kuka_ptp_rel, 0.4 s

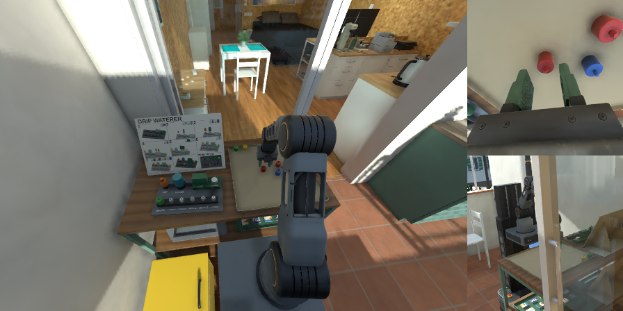R joints 9 34 101 0 45 0, 526 -71 68, 1 0 -100, -14 -99 0, 40. Torso joints 486. Base. Head -7 47. Camera 19 157 693, 68 -8 -73, -12 -99 0

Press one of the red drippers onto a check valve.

PTP_REL {A1 0.03, A2 3.88, A3 0.37, A4 0.00, A5 -4.27, A6 -0.03}
